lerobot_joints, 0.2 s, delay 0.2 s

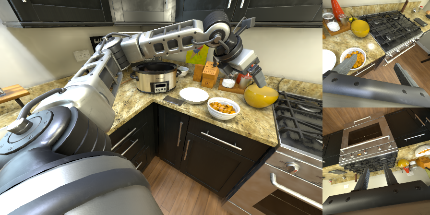R joints 2 78 37 130 89 -86 20, 389 -340 284, 68 19 -71, -27 96 0, 40. L joints 108 58 -89 106 -100 58 31, 556 193 290, 70 -31 -64, -41 -91 0, 106. Torso joints 464. Base. Head 52 36. Camera 93 68 438, 50 64 -59, 79 -62 0
{"right_j1.pos": 1.9, "right_j2.pos": 77.6, "right_j3.pos": 37.1, "right_j4.pos": 129.9, "right_j5.pos": 88.9, "right_j6.pos": -85.8, "right_j7.pos": 20.4, "right_grip.pos": 36, "left_j1.pos": 107.8, "left_j2.pos": 57.5, "left_j3.pos": -89.0, "left_j4.pos": 106.3, "left_j5.pos": -99.6, "left_j6.pos": 58.0, "left_j7.pos": 30.7, "left_grip.pos": 97, "t1.pos": 464.1, "forward.pos": 0.0, "left.pos": 0.0, "turn_left.pos": 0.0, "pan.pos": 52.0, "tilt.pos": 36.0}

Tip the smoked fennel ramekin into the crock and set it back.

{"right_j1.pos": 1.9, "right_j2.pos": 78.3, "right_j3.pos": 36.6, "right_j4.pos": 130.0, "right_j5.pos": 89.0, "right_j6.pos": -85.2, "right_j7.pos": 20.9, "right_grip.pos": 36, "left_j1.pos": 107.8, "left_j2.pos": 57.6, "left_j3.pos": -89.1, "left_j4.pos": 106.4, "left_j5.pos": -100.0, "left_j6.pos": 58.0, "left_j7.pos": 31.1, "left_grip.pos": 97, "t1.pos": 464.1, "forward.pos": 66.1, "left.pos": 5.3, "turn_left.pos": 9.1, "pan.pos": 52.0, "tilt.pos": 36.1}
